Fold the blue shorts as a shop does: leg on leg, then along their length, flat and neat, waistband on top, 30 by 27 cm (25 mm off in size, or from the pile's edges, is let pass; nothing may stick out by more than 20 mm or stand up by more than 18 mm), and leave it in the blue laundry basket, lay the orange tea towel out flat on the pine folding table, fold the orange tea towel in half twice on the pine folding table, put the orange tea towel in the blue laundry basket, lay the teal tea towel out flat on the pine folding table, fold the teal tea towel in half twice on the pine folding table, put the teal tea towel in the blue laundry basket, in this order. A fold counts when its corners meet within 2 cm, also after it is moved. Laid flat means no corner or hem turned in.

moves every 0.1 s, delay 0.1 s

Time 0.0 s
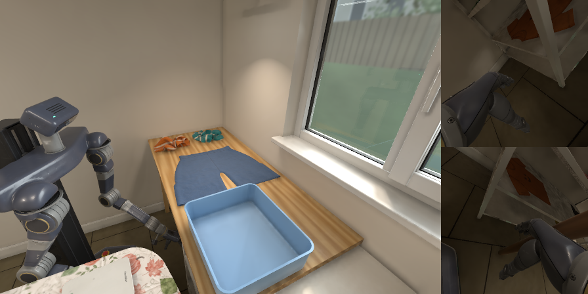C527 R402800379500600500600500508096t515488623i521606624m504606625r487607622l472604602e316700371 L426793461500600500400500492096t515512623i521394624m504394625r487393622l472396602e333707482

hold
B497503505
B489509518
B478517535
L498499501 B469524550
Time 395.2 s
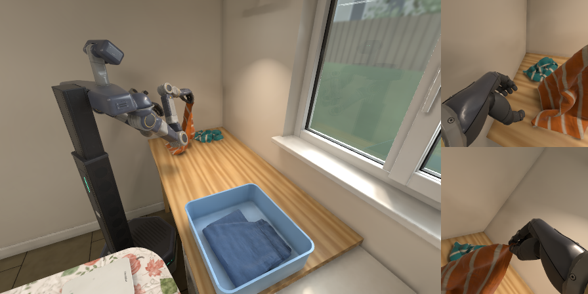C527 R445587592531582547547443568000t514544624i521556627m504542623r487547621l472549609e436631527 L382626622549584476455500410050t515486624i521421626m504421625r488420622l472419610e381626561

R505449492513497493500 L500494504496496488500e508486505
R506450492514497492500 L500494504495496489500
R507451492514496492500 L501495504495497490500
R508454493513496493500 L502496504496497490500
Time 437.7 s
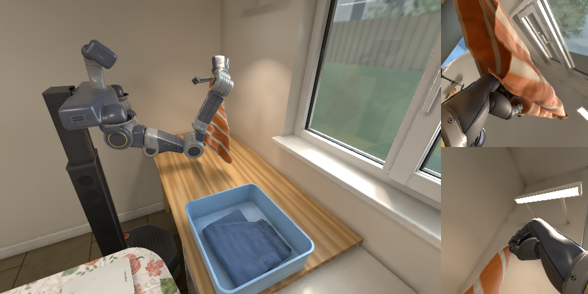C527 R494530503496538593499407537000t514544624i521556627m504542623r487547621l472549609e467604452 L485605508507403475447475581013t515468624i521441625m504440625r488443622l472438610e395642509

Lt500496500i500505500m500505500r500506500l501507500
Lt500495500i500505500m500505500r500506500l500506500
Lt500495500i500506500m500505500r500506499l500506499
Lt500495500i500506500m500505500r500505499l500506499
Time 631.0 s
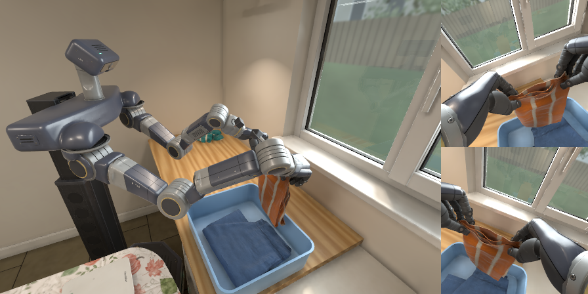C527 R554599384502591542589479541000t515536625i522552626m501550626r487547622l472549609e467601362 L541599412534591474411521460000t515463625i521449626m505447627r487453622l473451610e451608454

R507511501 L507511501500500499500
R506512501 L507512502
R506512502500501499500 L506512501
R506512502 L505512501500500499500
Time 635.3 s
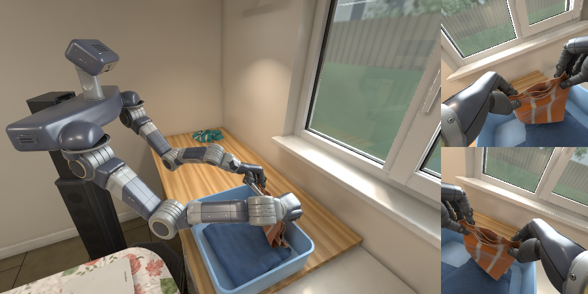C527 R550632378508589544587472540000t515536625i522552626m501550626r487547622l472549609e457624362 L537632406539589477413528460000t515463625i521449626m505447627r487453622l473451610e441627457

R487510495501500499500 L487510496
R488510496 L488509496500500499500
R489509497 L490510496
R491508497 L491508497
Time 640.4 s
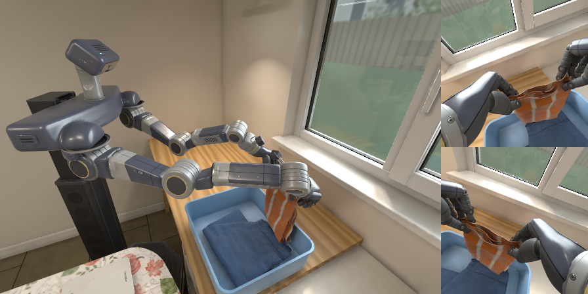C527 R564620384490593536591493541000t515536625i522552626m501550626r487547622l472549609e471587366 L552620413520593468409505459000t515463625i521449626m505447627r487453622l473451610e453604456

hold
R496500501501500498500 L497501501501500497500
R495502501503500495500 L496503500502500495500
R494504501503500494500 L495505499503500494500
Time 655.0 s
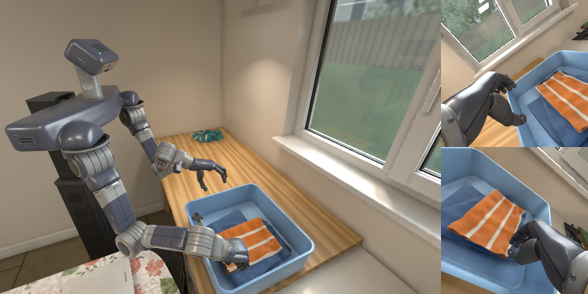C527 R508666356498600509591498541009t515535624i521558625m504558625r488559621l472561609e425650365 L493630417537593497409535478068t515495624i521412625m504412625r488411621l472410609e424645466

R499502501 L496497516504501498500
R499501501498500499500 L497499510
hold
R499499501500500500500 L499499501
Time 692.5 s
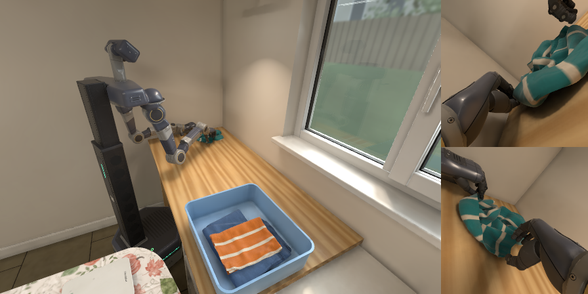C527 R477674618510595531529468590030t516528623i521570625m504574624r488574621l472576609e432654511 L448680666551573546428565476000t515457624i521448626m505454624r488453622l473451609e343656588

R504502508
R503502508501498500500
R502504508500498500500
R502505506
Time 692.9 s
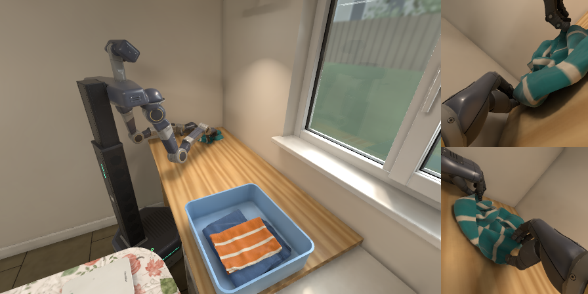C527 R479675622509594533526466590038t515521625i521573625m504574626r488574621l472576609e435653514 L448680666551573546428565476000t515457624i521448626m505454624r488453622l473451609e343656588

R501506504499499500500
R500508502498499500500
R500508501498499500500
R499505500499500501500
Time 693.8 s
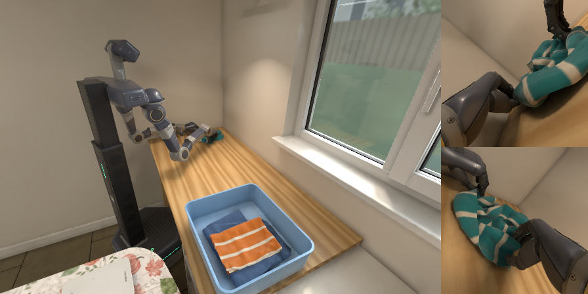C527 R479679624508595530525469592038t515521624i521573625m504574626r488574621l472576609e436652515 L448680666551573546428565476000t515457624i521448626m505454624r488453622l473451609e343656588

R500503501493500501500
R500505501491500502500
R500506501491500503500
R500506501490500503500t500498500
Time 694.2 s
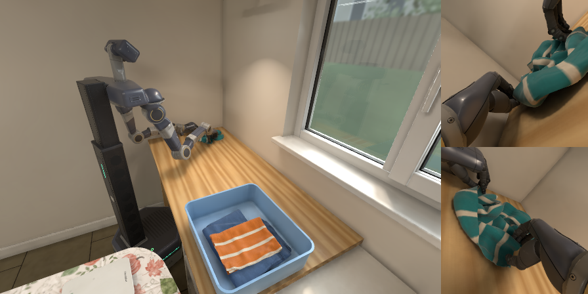C527 R479680624506598521526479594037t515522624i521573625m504574626r488574621l472576609e441649520 L447680666551573546428565476000t515457624i521448626m505454624r488453622l473451609e343656588

R500506501490500502500t500497500
R500505501490500502500
R500505501490500503500
R500505501493500502500t500496501
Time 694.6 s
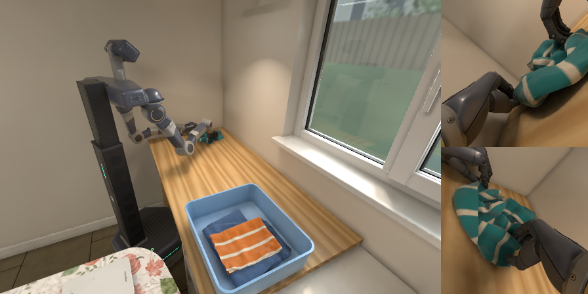C527 R479681624502600506527494596036t515522624i521573625m504573625r487573621l472576609e446645526 L448680666551573546428565476000t515457624i521448626m505454624r488453622l473451609e343656588

R499503499r500501501
R499503498499500500500t499496501
Ri500501501
R499504498
Rt500498500i500502500
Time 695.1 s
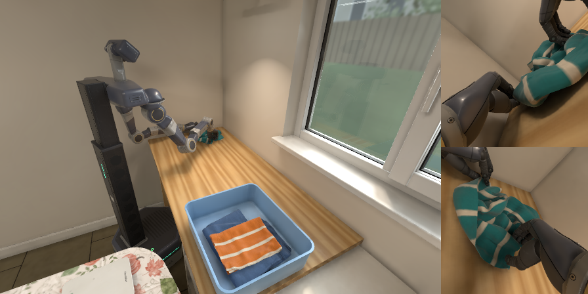C527 R479681625501600502527498596039t515519625i521572626m504573626r487574622l472576609e446644527 L447680666551573546428565476000t515457624i521448626m505454624r488453622l473451609e343656588

Rt500499500m499500500
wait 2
Rt500499500m500500499r500500499
Rt501500500
Ri501501501
hold
R500498499t500505500i500496500m500496501r500496500l500494500
R499495499i500495500
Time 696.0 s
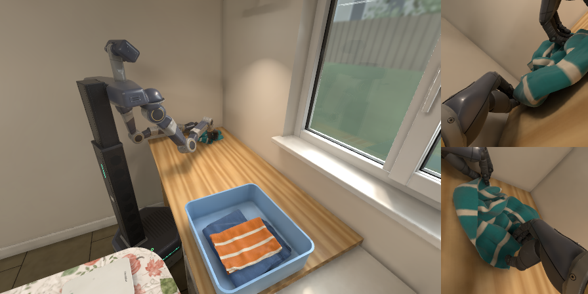C527 R479681624500600501526499596038t515520624i521573626m504573625r487573621l472575609e446644527 L448680666551573546428565476000t515457624i521448626m505454624r488453622l473451609e343656588

R499492499t500505500r500496500
R499489498502500500500t500501500i500499500m500499500r500494500l500496500
R499488496505499499500t501511498i500494499m500497499r500493500l500495500
R498490492508499498500t500502500i500499500m500498500r500499500l501500500
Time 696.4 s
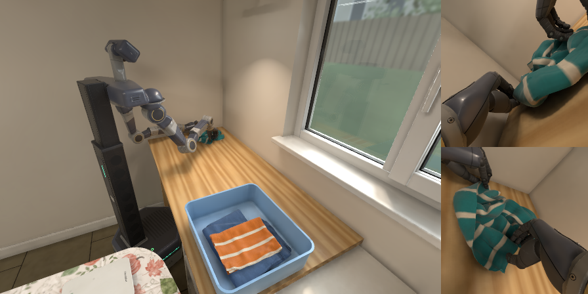C527 R479678624501600503526497596030t515524624i521568625m504569625r487568621l472569609e447644527 L448680667551573546428565476000t515457624i521448626m505454624r488453622l473451609e343656588

R497491490509499498500t500505499i500496499m500498499r500496500l500497500
R497492487510499498500t500497501i500502500m500500501r500503500l500503500
R496493486510498497500l500502500
R496496485510498497500t500497501
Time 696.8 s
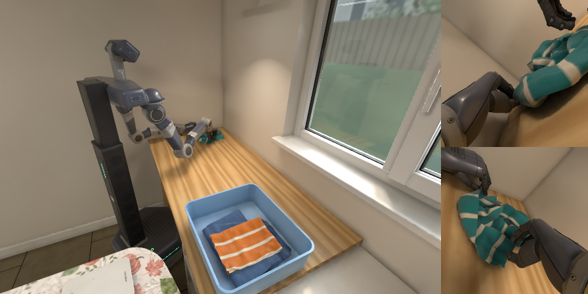C527 R478674619505598519524480595025t515528624i521566625m504568626r487567621l472569609e439650517 L448680666551573546428565476000t515457624i521448626m505454624r488453622l473451609e343656588

R496498486510499498500
R497500486510499499500m500500499
R497502485510498498500
R497505485510498498500
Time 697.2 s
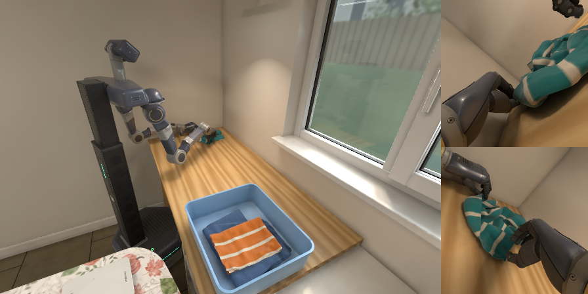C527 R477674614507594534520465591026t515526625i521567625m504568625r487568621l473570609e430655509 L448680666551573546428565476000t515457624i521448626m505454624r488453622l473451609e343656588

R497506487510498498500
R498507490510499498500
R498508493510499498500
R499511496511499498500
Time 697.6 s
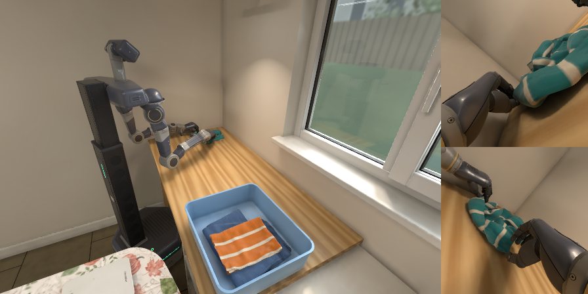C527 R476676610510587548517451585027t515526625i521567625m504568625r487568621l473570609e421657503 L448680666551573546428565476000t515457624i521448626m505454624r488453622l473451609e343656588

R499510497508500498500
R500505498
R499501500501500500500
hold
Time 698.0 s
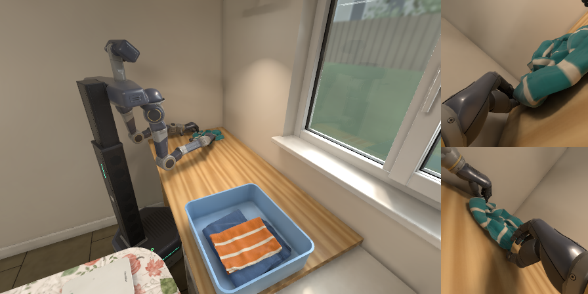C527 R476679610511583555516444581026t515527625i521567625m504568625r487568621l473570609e418657502 L448680666551573546428565476000t515457624i521448626m505454624r488453622l473451609e343656588

hold
hold
R496500499
R492500499t499498500
R490499499
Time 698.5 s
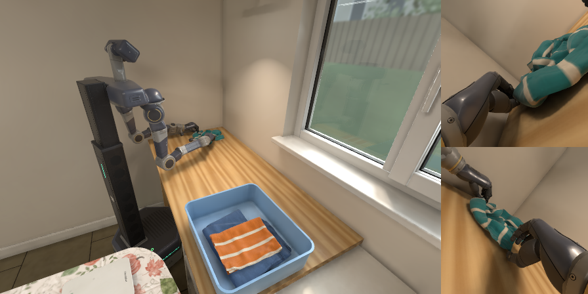C527 R475679610511583555517444581025t515528624i521567625m504568625r487568621l473570609e418657502 L448680666551573546428565476000t515457624i521448626m505454624r488453622l473451609e343656588

R490499499
hold
R498500500t501498500
hold
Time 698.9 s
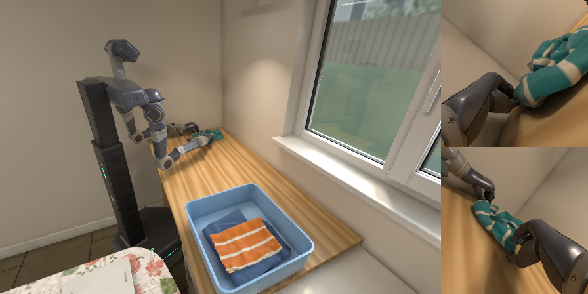C527 R472679610511583555517444581027t514526624i521567625m504568625r487568621l473570609e415657501 L448680666551573546428565476000t515457624i521448626m505454624r488453622l473451609e343656588

hold
R500500501
R500500502
R500500503
R500500503
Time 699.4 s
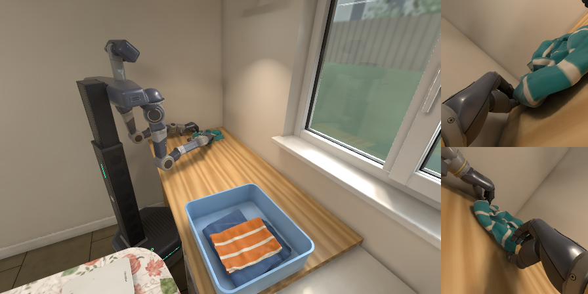C527 R472679611511583555516444581027t515526624i521567625m504568625r487568621l473570609e416657502 L448680666551573546428565476000t515457624i521448626m505454624r488453622l473451609e343656588

R500500503
R500500503
hold
hold
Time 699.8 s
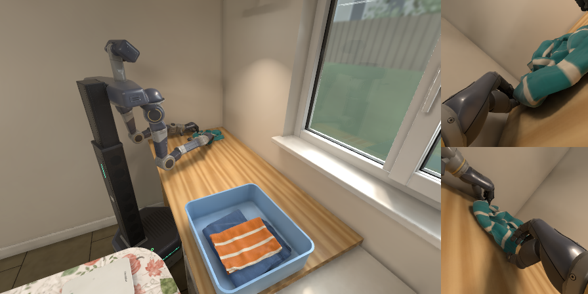C527 R473679612511583555516444581027t515526624i521567625m504568625r487568621l473570609e417657502 L448680666551573546428565476000t515457624i521448626m505454624r488453622l473451609e343656588

Rt500499501
hold
R499499500499500500500t500495501i500504501m500503501r500503500l500504500
R499495500495501501500i500504500m500503500
R500490500491502502500t500494500i500503500l500503500
R502489502488503503500t500497500
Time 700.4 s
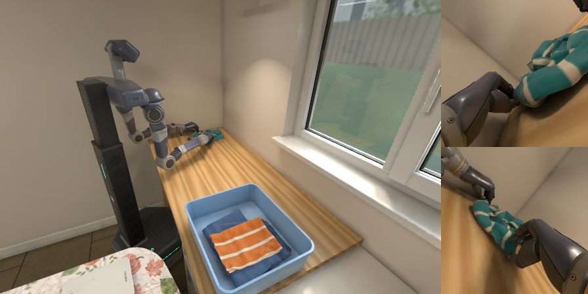C527 R472678612510586550518449584033t515523625i521570625m504570625r487571621l473573609e419657503 L448680666551573546428565476000t515457624i521448626m505454624r488453622l473451609e343656588

R502493505486504503500t500500499
R503496508486505503500t500502499
R504497510486505504500
R504498510485505504500t500501500
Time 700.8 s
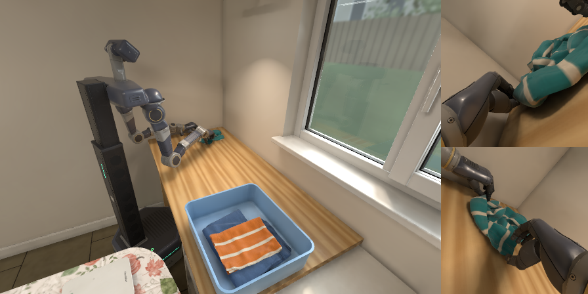C527 R474676614508595531526468591034t515522624i521571625m504571625r487571621l473573609e430655510 L448680666551573546428565476000t515457624i521448626m505454624r488453622l473451609e343656588

R503498510485504504500
R503501510486504504500
R504505509487503504500
R503509506490502503500
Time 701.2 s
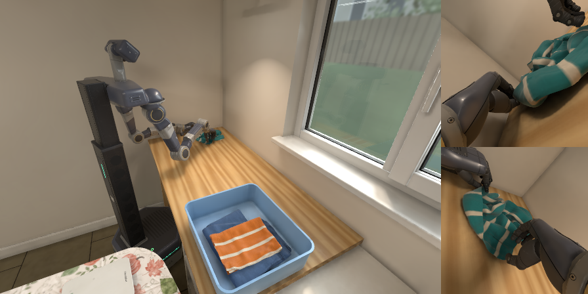C527 R476677618503600508533491594033t515523624i521571625m504571625r487571621l473573609e440649521 L448680666551573546428565476000t515457624i521448626m505454624r488453622l473451609e343656588

R501510503495501502500
R499507500498501500500
hold
hold
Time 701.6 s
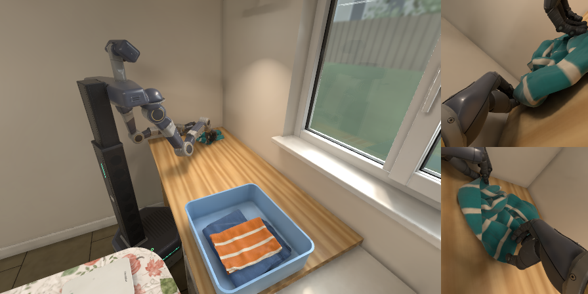C527 R476680619500600501535499594033t515523624i521571625m504571625r487571621l473573609e442648523 L448680666551573546428565476000t515457624i521448626m505454624r488453622l473451609e343656588

hold
R498497502500499500500t500495500i500505500m500505500r500505500l500505500
R497496504500498500500t500493500i500506500m500507500r500507500l500506500
R498497503t500494500
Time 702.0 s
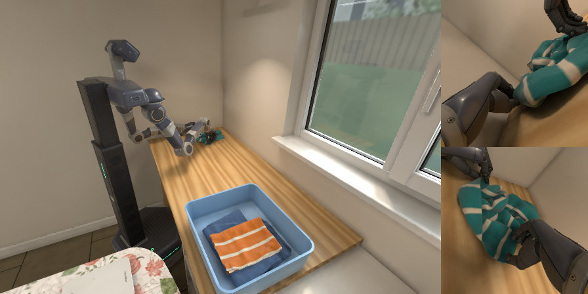C527 R476679620501600501534499594038t515521624i521573625m504573625r487574621l473576609e442647524 L448680666551573546428565476000t515457624i521448626m505454624r488453622l473451609e343656588

Ri500503500
R499499500l500501500
R499500499
R499503499
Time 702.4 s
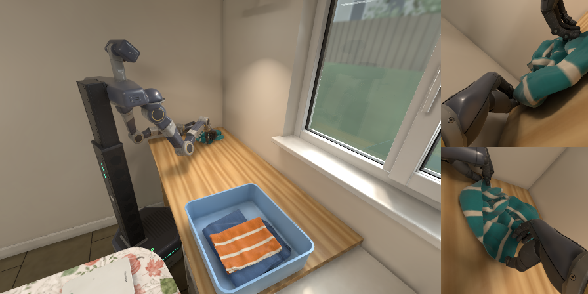C527 R475679620501600501533499594046t515516624i521577625m504578625r487578621l473580609e442647524 L448680666551573546428565476000t515457624i521448626m505454624r488453622l473451609e343656588

R500505499
R500504499
hold
R499500499
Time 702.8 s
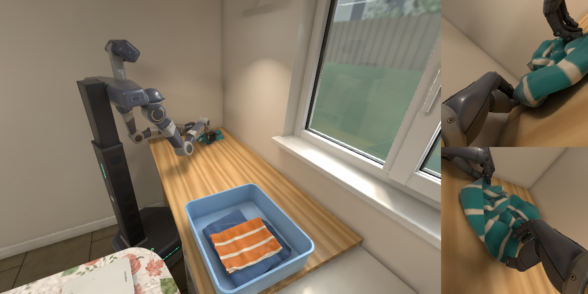C527 R475681620501600501533499594047t515516624i521577625m504578625r487578621l472580609e442648524 L448680666551573546428565476000t515457624i521448626m505454624r488453622l473451609e343656588

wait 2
R499501500
R499503500
R500504499
R500504498
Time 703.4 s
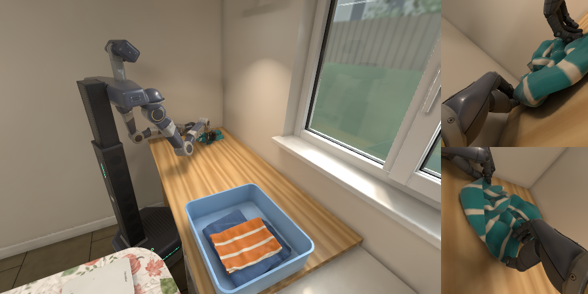C527 R475681620501600501533499594047t515516624i521577625m504577625r487578621l472580609e442648524 L448680666551573546428565476000t515457624i521448626m505454624r488453622l473451609e343656588

R499505498
hold
Rm501500501
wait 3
Rt500501501i500500501
hold
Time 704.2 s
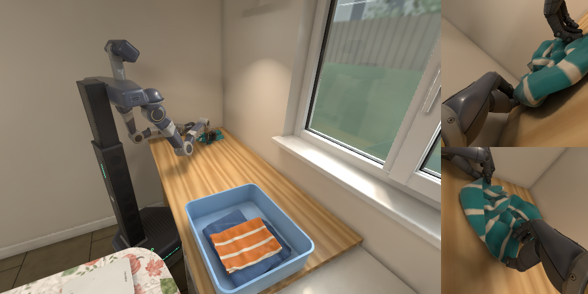C527 R475681620501600501533498594047t515516624i521577625m505577626r487578621l472580609e442648524 L447680666551573546428565476000t515457624i521448626m505454624r488453622l473451609e343656588

Rm499500500
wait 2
Ri500501500
Rt500502500i500498500m500499500l500499500
R500505498t500506500i500493500m500494500r500495500l500495500
hold
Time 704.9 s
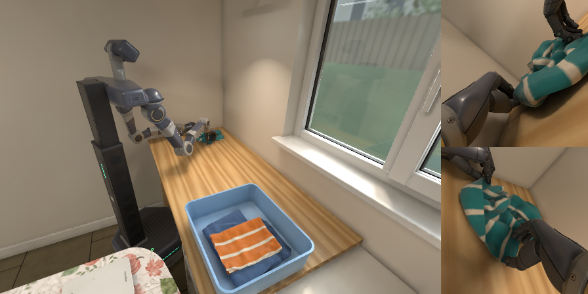C527 R476681620501600501533499594044t515517625i521576626m504576626r487577621l472578609e442648524 L447680666551573546428565476000t515457624i521448626m505454624r488453622l473451609e343656588

R499504498t500506499i500493499m500494499l500495500
Rt500507499i500492499m500494499r500495500l500495500
Rm500495500l500495500
Ri500495500m500496500r500496500l500495500
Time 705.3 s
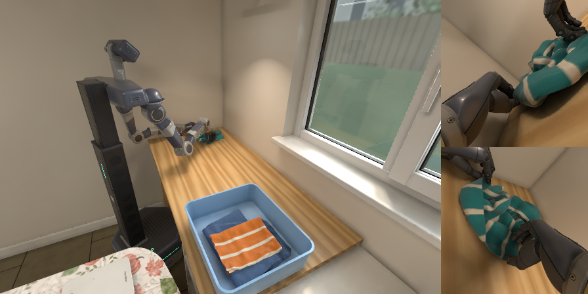C527 R476681620501600501533499594030t515523624i521567625m504568625r487570621l472571609e442648524 L448680666551573546428565476000t515457624i521448626m505454624r488453622l473451609e343656588

Rt500504500i500495500m500496500r500496500l500495500
R499504498t500504500i500495500m500495500r500496500l500495500
Rt500504500i500495500r500496500l500495500
R499505498t500504500i500494500m500495500r500496500l500495500
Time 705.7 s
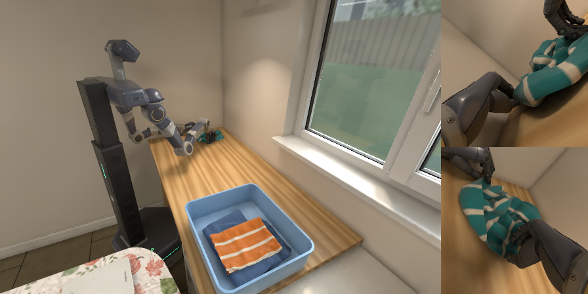C527 R476681620501600501533498594022t515526624i521563626m504563625r487566621l472565609e442648524 L448680666551573546428565476000t515457624i521448626m505454624r488453622l473451609e343656588

Rt500505500i500494500m500495500r500496500l500495500
Rt500505500i500494500m500495500r500496500l500495500
Rt500505500i500493499m500495500r500496500l500495500
Rt500505500i500493499m500495500r500496500l500495500
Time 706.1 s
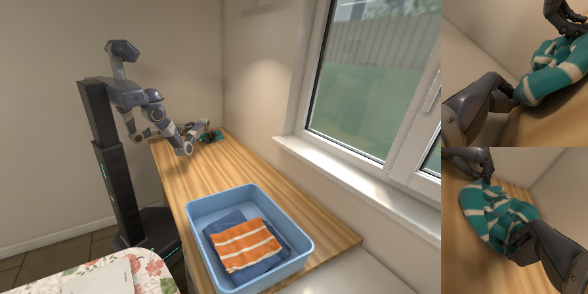C527 R476681621501600502533498594011t515531624i521557626m504557625r487561621l472559609e442648524 L447680666551573546428565476000t515457624i521448626m505454624r488453622l473451609e343656588

Rt500505500i500493500m500495500r500496500l500495500
R499504498t500506500m500494500r500495500l501495500
Rt500507499i500493498m500493499r500495500l501495500
R499505498t500503499i500493498m501493499r500495500l500495500
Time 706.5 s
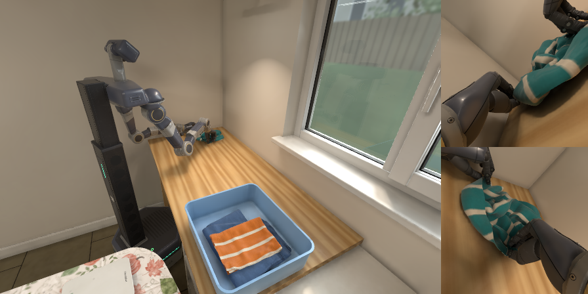C527 R476681621501600501533498594006t515533625i521553626m503553627r487555621l473553609e442648524 L447680666551573546428565476000t515457624i521448626m505454624r488453622l473451609e343656588

Rt501511497i499492498m501496498r500492500l500496500
Rt502522493i498488496m501495497r500493500
Rt504532486i497483492m501493495
Rt505533486i498482492
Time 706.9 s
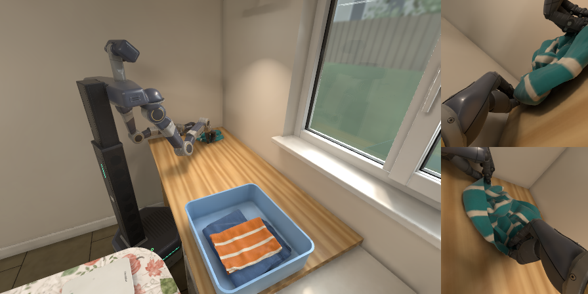C527 R476681620501600501533499594000t513536625i522550626m504550625r487548622l472549609e442648524 L447680666551573546428565476000t515457624i521448626m505454624r488453622l473451609e343656588

hold
Rm500491495
Rt506531486
Ri499481491
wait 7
R499505498
hold
hold
hold
R499504498
hold
hold
hold
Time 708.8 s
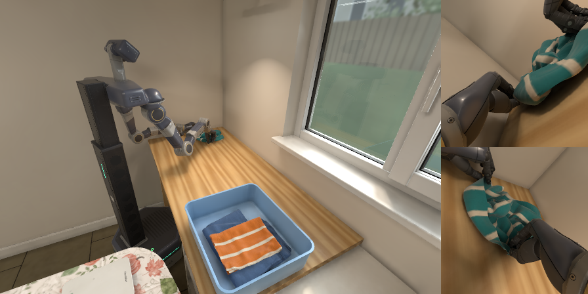C527 R475681620501600501533498594000t512537624i520550626m505551626r487547621l472549609e442648524 L447680666551573546428565476000t515457624i521448626m505454624r488453622l473451609e343656588

hold
R499505498
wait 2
R499500498500500500500 L500497499
R499495497501501500500 L501493498
R500489498502502500500 L501490497
R500484498503503499500 L500487497500499499500
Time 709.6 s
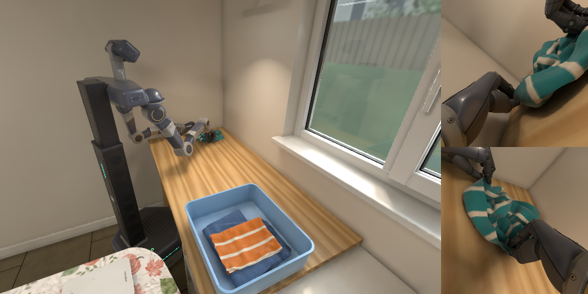C527 R475679620501600503535497594000t512537624i520550626m505551626r487547621l472549609e441648523 L448677666551573546428565476000t515457624i521448626m505454624r488453622l473451609e344656587

R499482496505504497500 L499486498
R499482495507506497500 L500485497
R499482494507507497500 L501484497501499500500
R500482493507508496500 L501484497
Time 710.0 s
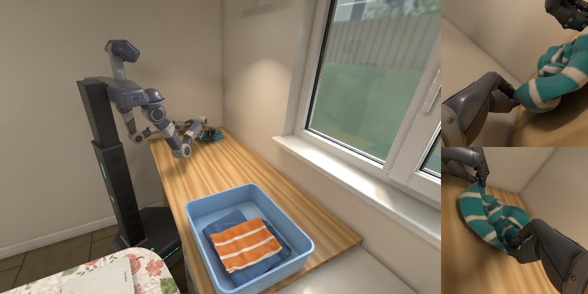C527 R475672619506599511542487590000t512537624i520550626m505552626r487547621l472549609e438650520 L448671665551572547429566475000t515457624i521448626m505454624r488453622l473451609e345656586

R500483491507508496500 L500484497500499499500
R499484490507507496500 L500484497
R499484490506506497500 L500484497500499499500
R500486491506506497500 L500484497
